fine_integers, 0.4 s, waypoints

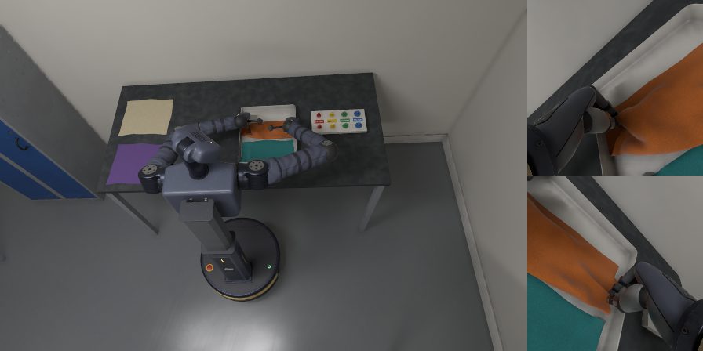R 535 -366 28, 0 -9 -100, 100 -1 0, 0, tips 15 38 125, 17 52 126, 7 43 64, -10 41 57, -22 41 52. L 583 -125 27, 0 0 -100, -100 2 0, 0, tips 10 -41 125, 16 -52 126, 6 -45 63, -10 -43 56, -22 -42 51. Base. Camera -626 -380 1734, 46 9 -88, 1 -100 -9
53490,-36630,2812,21871,21624,-945,0,1528,3757,12522,1725,5206,12588,655,4347,6394,-960,4116,5737,-2167,4142,5187,58343,-12549,2700,-22046,22381,-54,0,1022,-4121,12535,1649,-5221,12583,612,-4487,6259,-1026,-4334,5587,-2192,-4177,5088,0,0,0

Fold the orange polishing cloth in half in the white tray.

53542,-36558,4185,21957,21716,-777,0,1698,6220,11557,2036,2967,11595,653,4515,6237,-1042,4287,5559,-2150,4190,5075,58206,-12484,4052,-22052,22376,-45,0,1718,-6648,11607,2120,-2784,11551,612,-4485,6292,-1076,-4374,5535,-2148,-4171,5084,0,0,1
